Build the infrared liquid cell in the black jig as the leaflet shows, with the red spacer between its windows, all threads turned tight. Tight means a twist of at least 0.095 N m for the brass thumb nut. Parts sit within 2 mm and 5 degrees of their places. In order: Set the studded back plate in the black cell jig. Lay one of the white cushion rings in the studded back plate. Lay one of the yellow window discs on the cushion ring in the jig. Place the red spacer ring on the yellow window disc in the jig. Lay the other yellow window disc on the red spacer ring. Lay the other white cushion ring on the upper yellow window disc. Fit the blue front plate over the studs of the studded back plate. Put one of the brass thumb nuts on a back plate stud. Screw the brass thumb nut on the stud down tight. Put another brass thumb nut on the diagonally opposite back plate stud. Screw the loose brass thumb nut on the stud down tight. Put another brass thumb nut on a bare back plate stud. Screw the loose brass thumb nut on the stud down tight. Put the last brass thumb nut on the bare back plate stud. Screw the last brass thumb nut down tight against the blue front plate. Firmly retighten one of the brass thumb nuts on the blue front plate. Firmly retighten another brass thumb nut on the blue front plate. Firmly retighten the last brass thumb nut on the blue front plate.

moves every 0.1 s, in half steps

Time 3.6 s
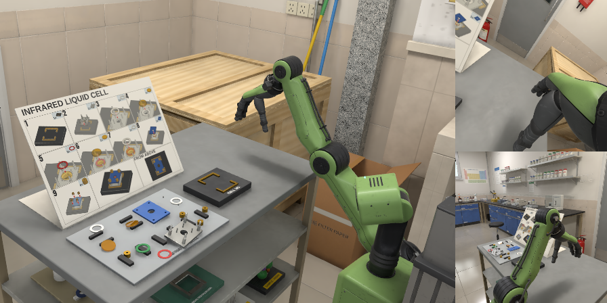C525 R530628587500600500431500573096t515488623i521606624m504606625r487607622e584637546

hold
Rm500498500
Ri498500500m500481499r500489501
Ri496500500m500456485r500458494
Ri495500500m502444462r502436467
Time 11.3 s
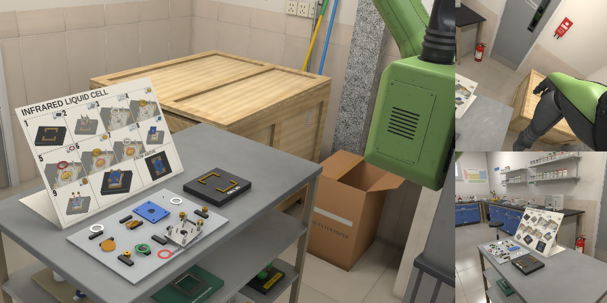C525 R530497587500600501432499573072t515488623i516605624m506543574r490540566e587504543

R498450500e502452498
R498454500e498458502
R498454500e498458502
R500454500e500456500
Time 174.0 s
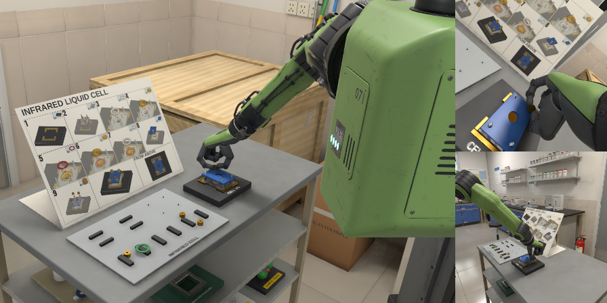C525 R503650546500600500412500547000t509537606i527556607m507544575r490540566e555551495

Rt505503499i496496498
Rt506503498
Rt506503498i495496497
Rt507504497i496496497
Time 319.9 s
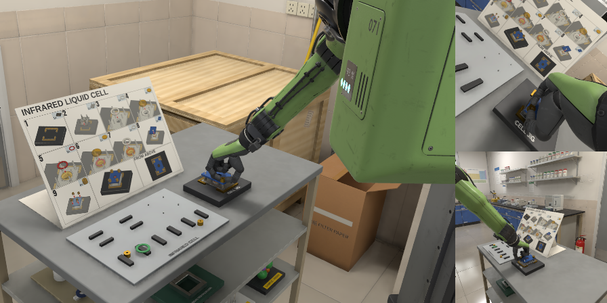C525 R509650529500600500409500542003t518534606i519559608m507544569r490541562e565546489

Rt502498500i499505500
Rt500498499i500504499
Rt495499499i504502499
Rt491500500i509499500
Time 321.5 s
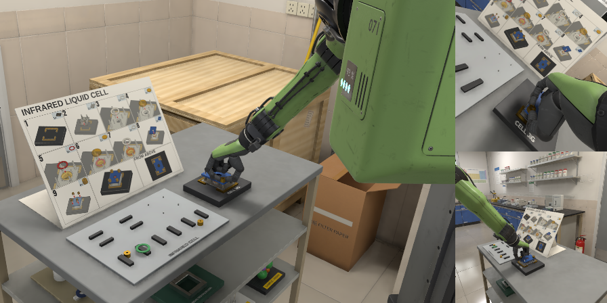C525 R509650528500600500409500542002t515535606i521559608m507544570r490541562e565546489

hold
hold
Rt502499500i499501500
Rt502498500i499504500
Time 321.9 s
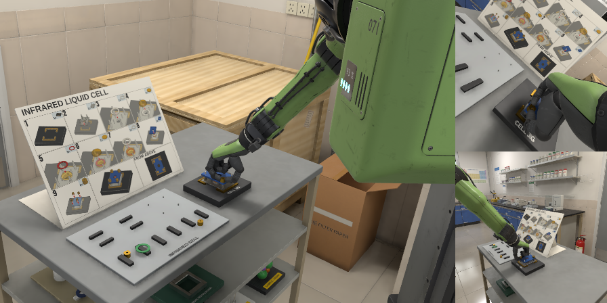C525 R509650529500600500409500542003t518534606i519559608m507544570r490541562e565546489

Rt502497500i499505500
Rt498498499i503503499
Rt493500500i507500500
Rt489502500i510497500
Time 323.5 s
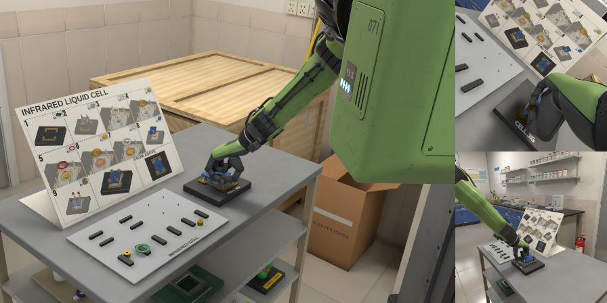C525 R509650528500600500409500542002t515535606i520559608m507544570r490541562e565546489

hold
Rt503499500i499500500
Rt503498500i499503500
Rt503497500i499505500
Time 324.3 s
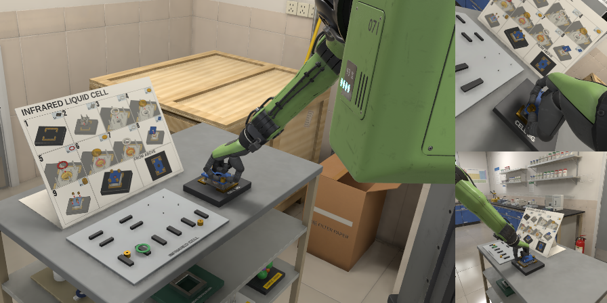C525 R509650529500600500409500542006t512532606i525562608m507544570r490541562e565546489

Rt494503500i506495499
Rt499505500i500494499
Rt504507499i496493498
Rt505508498i495493498
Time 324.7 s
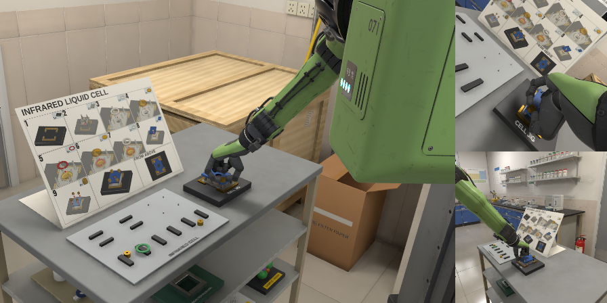C525 R509650528500600500409500542000t509537606i527556607m507544570r490541562e565546489

Rt505505498
Ri496495498
Rt506504498
Rt508504498i496496497
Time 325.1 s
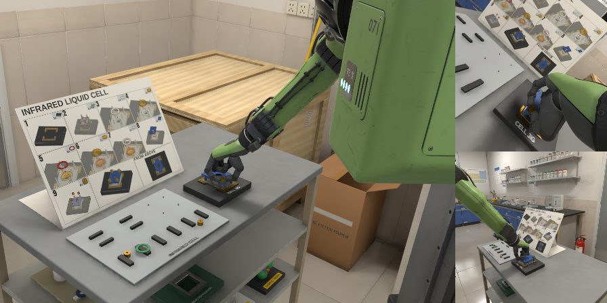C525 R509650528500600500409500542000t509536606i525557608m507544570r490541562e565546489

Rt509504497i496496497
Rt509504497i496495497
Rt508505497i496495497
hold
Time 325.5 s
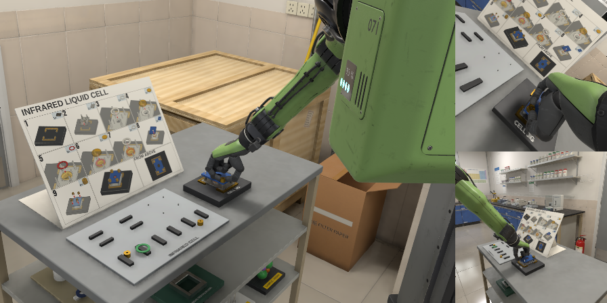C525 R509650529500600500409500542002t515535606i519559608m507544570r490541562e565546489

Rt506506497
Rt504503498i501497498
Rt504499499i500502499
Rt503497500i499505500
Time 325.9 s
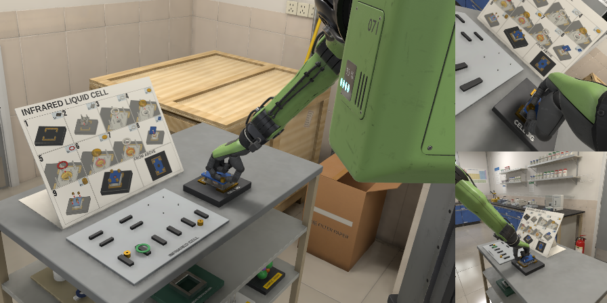C525 R510650529500600500409500542003t518534606i518560608m507544570r490541562e565546489

Rt503497500i499504500
Rt501498500
Rt499499500
Ri501500500
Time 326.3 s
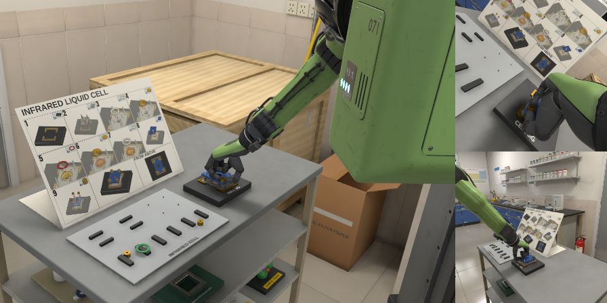C525 R509650528500600500409500542007t519532606i518563608m507544570r490541562e565546489

Rt501500500i500501500
Rt500499501m500499502r500500501
Rt499498501m499499504r500499504
hold
Rt499497500i500502500
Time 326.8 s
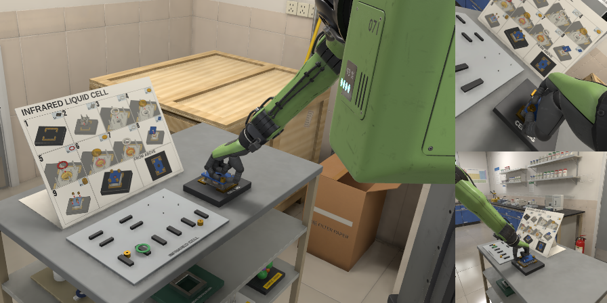C525 R509650528500600500409500542009t518530607i518564608m506543574r490540566e565546489

Rm500500501
hold
R500502498
hold
hold
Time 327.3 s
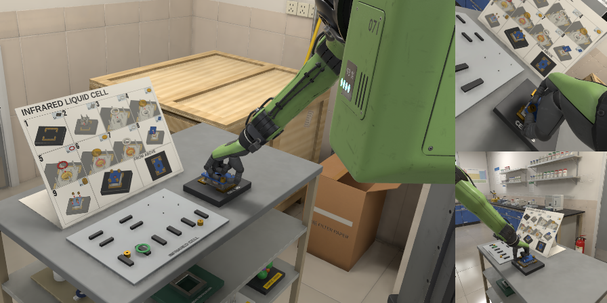C525 R509651528500600500409499542012t518528606i518566608m506543574r490540566e565546489

hold
R502502500i499500500
hold
Ri499501500
R500502500500500500500
hold
R500502498
R502502498i499501501
R500500500
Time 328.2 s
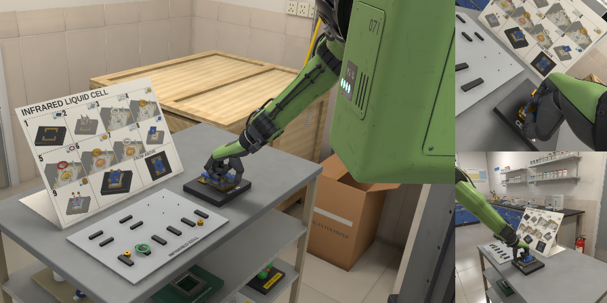C525 R509651528499600501409499542012t518528606i517566607m506543574r490540566e565546489

Ri499501502
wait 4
R500500500t500503500i500498501
Rt500505500i500496501
R502500500i501495500
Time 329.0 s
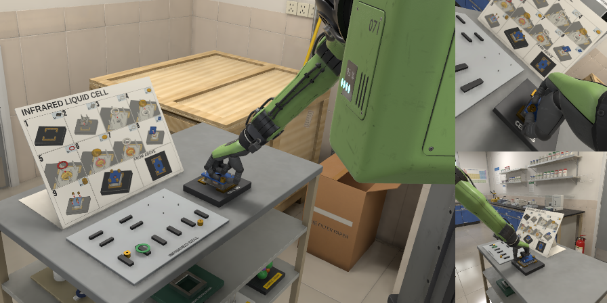C525 R509651529499600501409499542009t518530606i518564608m506543574r490540566e565546489

Rt500503500i501495500
R502500498t500502500i501495500
Ri500495500
Rt500502500i499500500
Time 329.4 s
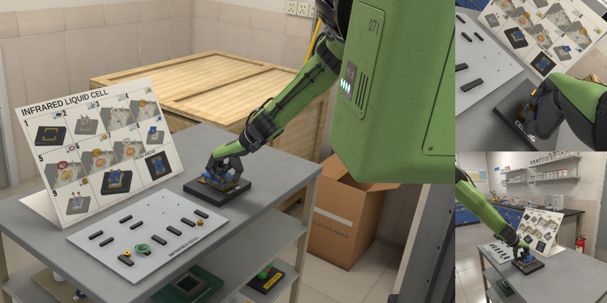C525 R509651529500600500409499542003t518533607i518559608m506543574r490540566e565546489

Rt500500499i500498499r500500499
Rt501502498i501496498m500500497r500500497
Rt501505497i502493497
R500502498i501494497m500500497r500500497
Rt500506498i501492497m500500497r500500497
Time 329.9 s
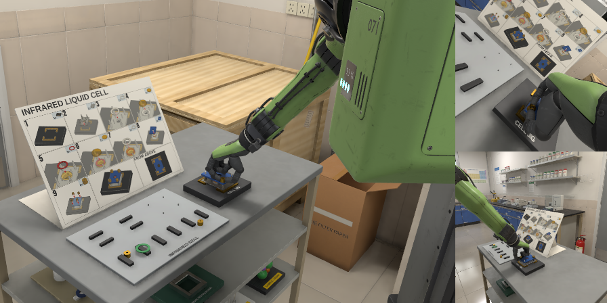C525 R509651529500600501409499542002t518534606i519559607m506543571r490540563e565546489

Rm500500497r500500497
Rm500500497r500500497
Rm500500497r500500497
R502502498m500500497
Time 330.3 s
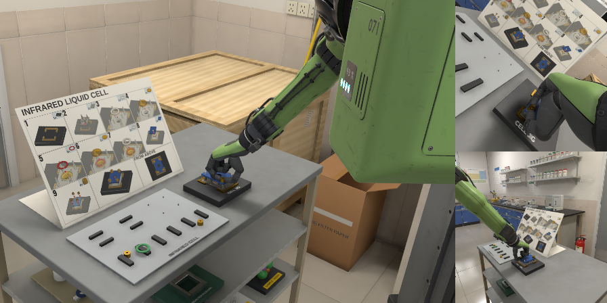C525 R509651529499600501409499542002t518534606i518558608m506543568r490540559e565546489

Rm500500497r500501497
hold
Rm500501498
Rm500501498r500501499
hold
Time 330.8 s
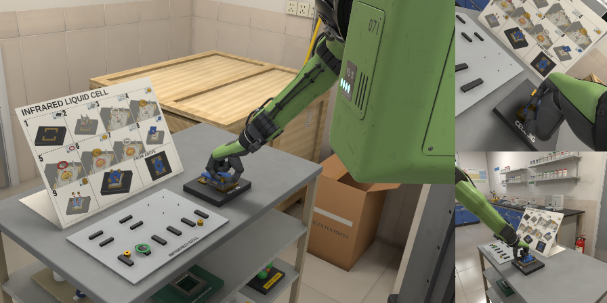C525 R509651529499600501409499542002t518534606i518558608m506544564r490542556e565546489

hold
R500500500t501508496i502491496r500501500
Rt502513493i503486492
Rt502516491i503484490
R500500500500502500500i503483490m500501500
R500500500498510498500t502517491
R500500500498520498500
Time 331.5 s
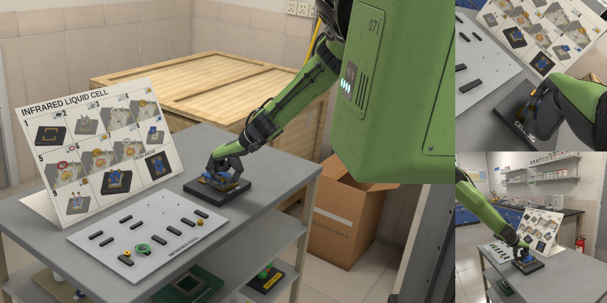C525 R509651529500600500410500545003t518534606i519558608m506545563r490543556e565546489

R500500498498526498500
R502500498498528498500
R502500500500528500500
R502500498500526500500
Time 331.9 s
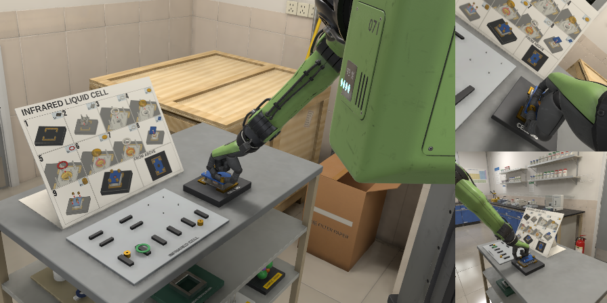C525 R509650529501600499421501561003t516534607i519558608m506545563r490543556e565544490

R502500498500518500500
hold
hold
R504500499500510500500
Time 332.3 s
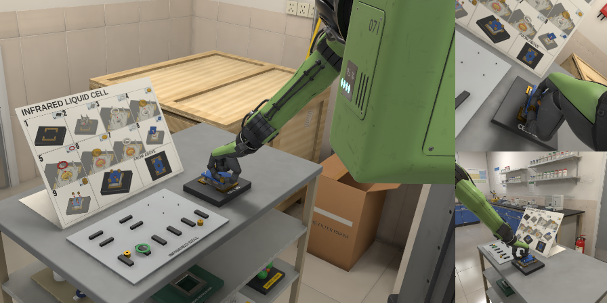C525 R509650529500600500426500567003t515534607i519558608m506545563r490543556e565544490

R504500499502522500500
R504500499502528502500
R504500499502528502500
R504500499503528505500t506517489
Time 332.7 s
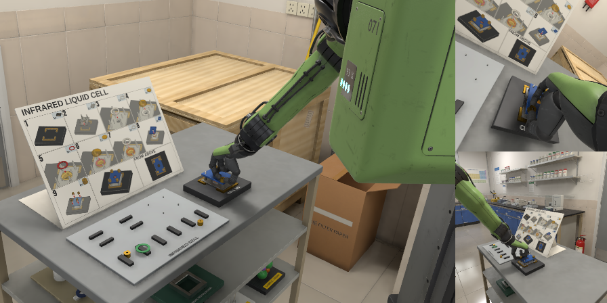C525 R509650528498600501438498579003t515534607i519558608m506545563r490543556e565545490

R504500499503526505500
R502500498502516502500
R502500498
hold
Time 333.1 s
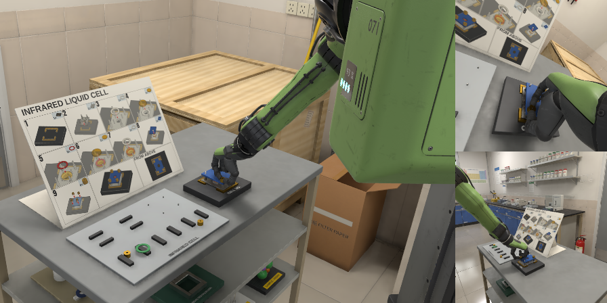C525 R509650529497600503448496585003t516534606i519558608m506545563r490543556e566546489

hold
hold
Rt504513493i501487492
Rt501505498i500495498
Rt499499500i499501500
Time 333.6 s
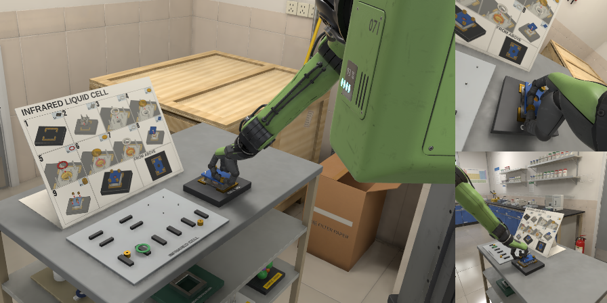C525 R510651529497600503448496585002t517534606i523558609m506545563r490543556e566545489

Rt498497500i494503500
Rt499496500i498504500
Rt500496501i499504500
Rt500499500i499503500
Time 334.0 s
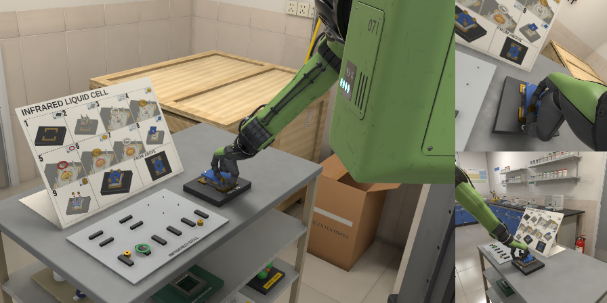C525 R509651528497600503448496585009t516530607i520562609m506545563r490543556e566545489

Rt501500500i499503500m500499503r500499502
hold
Rr500499502
hold
hold
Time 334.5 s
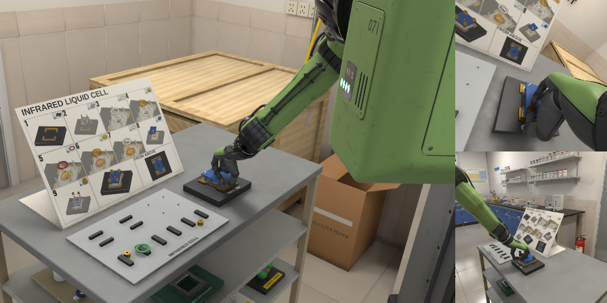C525 R509651528497600503448496585009t516530606i519564608m506544566r490542558e566545489

R498480498501496496500
R497464493504490490500
R494466487504480487500m500500503r500499503
R491478478503472484500t501500500i500499499m500499505r500499505
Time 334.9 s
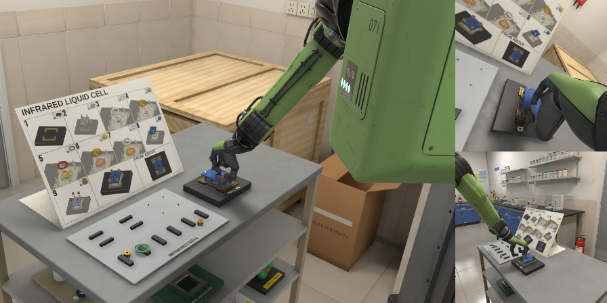C525 R509645527502600505442498581009t516530606i519564609m506544567r490541559e562537493

R487486467501466484500i499499499m500500506r500499505
R485492455498466486500m500500505r500499504
R478498436495468491500m500500503r500500503
R473502418490470496500r500500502
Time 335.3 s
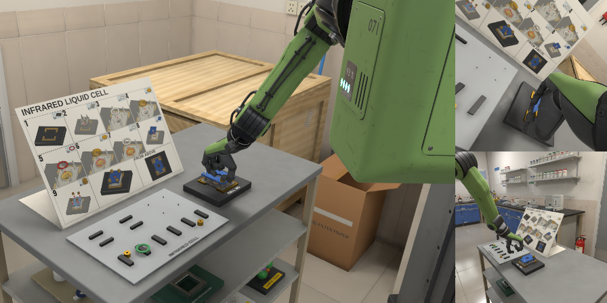C525 R506644518511599505424505565009t517530606i518564608m506544573r490540565e557532495

R471506408487478504500m500500501
R471508408484486510500
R472508416484492511500
R477506431486496512500
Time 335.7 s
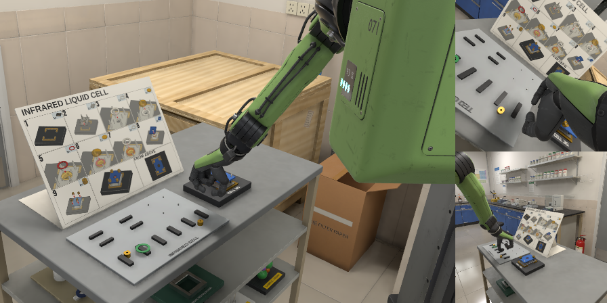C525 R499645499506600497416507555008t517530606i518564608m506543574r490540566e561536493

R483506446490498509500
R486506461493498507500
R491502478
hold
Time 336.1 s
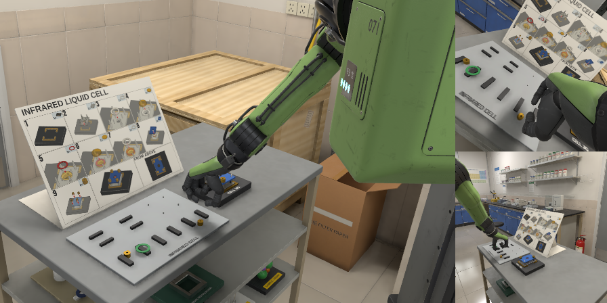C525 R496646490501600491415505553008t517530606i518564608m506543574r490540566e565542491

R500500500
hold
hold
R500506500e500506500
R500512500e500512500
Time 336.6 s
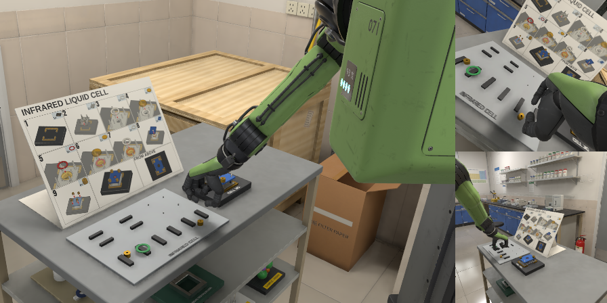C525 R496647490501600491415505553008t517530606i518564608m506543574r490540566e565542491

R500512500e500512500
hold
hold
R500500498
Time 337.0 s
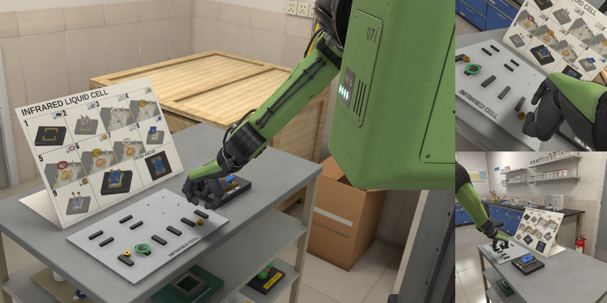C525 R496648490501600491415505553008t517530606i518564608m506543574r490540566e565544491

hold
hold
R500516500502500502500t500497500i500503500
R500534500501500504500
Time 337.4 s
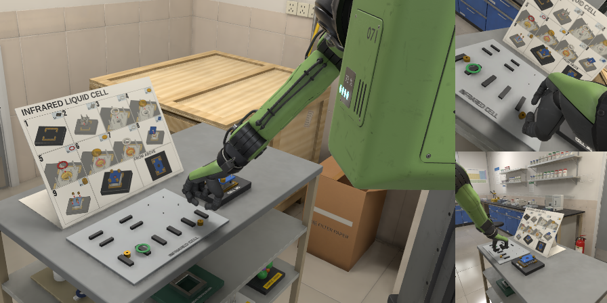C525 R496649490500600492415505553009t517530606i518564608m506544574r490540566e566546490

R500540498501500506500
R500538500501500504500
R498532500501500504500
R498526500
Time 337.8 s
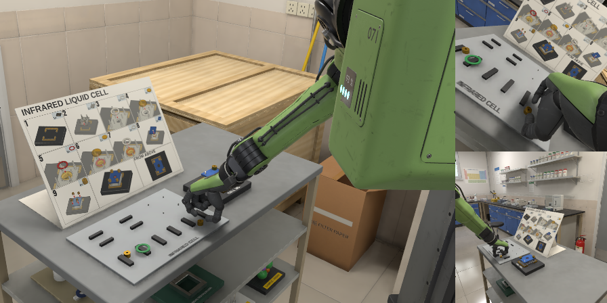C525 R497657490497600492415501553013t517527606i518567608m506544574r490540566e571557483

R498520500
R500518498500500502500
hold
hold
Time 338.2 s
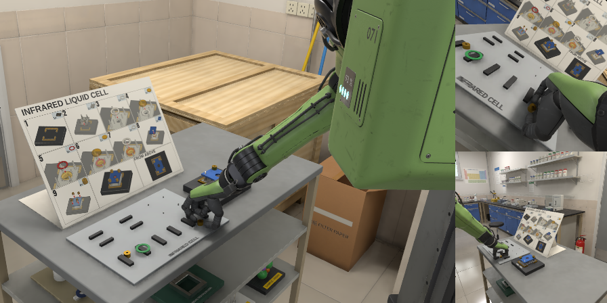C525 R496661490495600492415500553013t517527606i518567608m506544574r490540566e572561479

hold
hold
Rt500504500i500496500
Rt500505500i500495500
R500500500
